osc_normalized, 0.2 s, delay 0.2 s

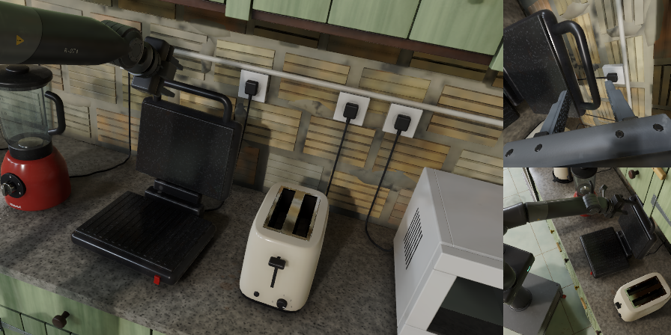R 633 446 1232, 66 55 -51, 39 33 86, 56. Camera 341 -399 1538, 47 72 -50, 87 -47 14

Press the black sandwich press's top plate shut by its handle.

[0.004, 0.003, 0.000, 0.000, 0.000, 0.000, -0.01]
